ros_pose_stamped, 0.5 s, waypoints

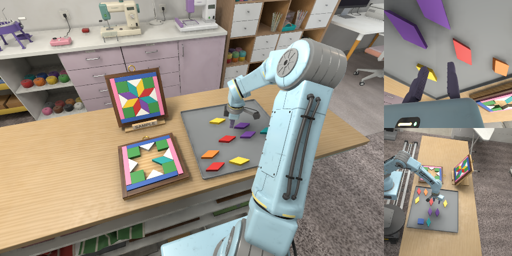R 535 -187 933, 1 -1 -100, -90 44 -2, 40. Base. Head -17 45. Camera 18 161 1506, 68 -21 -71, -29 -96 0
pose: {position: {x: 0.5352, y: -0.1867, z: 0.9331}, orientation: {x: -0.529, y: 0.848, z: -0.009, w: 0.001}}
gripper: {position: 0.0395}
base: {forward: 0.0000, left: 0.0000, turn_left: 0.000}
head: {pan: -0.297, tilt: 0.784}

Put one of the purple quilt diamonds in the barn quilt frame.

pose: {position: {x: 0.5520, y: -0.2584, z: 0.9097}, orientation: {x: -0.553, y: 0.833, z: -0.002, w: -0.003}}
